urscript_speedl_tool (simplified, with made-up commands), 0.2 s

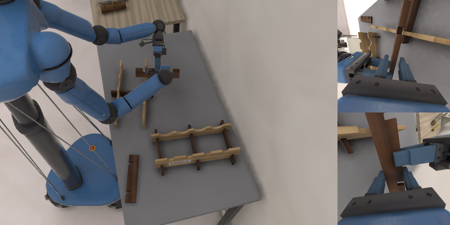R 5 1227 1049, 1 71 71, 1 -71 71, 49. L -37 1219 1071, -1 71 -71, 1 71 71, 30. Base. Camera 1383, 2 84 54, 100 -2 0

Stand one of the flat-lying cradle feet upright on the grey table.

right: speedl(in_tool([0.000, 0.000, 0.000, 0.00, 0.00, 0.00]), a=5)
right: rq_move(155)
left: speedl(in_tool([-0.002, -0.002, 0.006, 0.00, 0.00, 0.00]), a=5)
left: rq_move(174)
set_base([0.000, 0.000, 0.00])
